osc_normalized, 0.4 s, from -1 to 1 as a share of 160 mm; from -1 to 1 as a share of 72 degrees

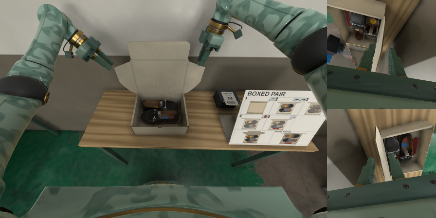R 621 -175 1101, 0 18 -98, -100 -1 0, 30. L 621 261 1080, 1 -58 -82, 100 1 1, 30. Base. Head 0 53. Camera 136 0 1377, 60 0 -80, 0 -100 0

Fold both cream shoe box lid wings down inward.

[0.016, 0.026, -0.186, 0.000, 0.000, 0.000, 0.45, -0.002, -0.110, -0.180, 0.000, 0.000, 0.000, 0.45, 0.000, 0.000, 0.000, 0.000, 0.000]
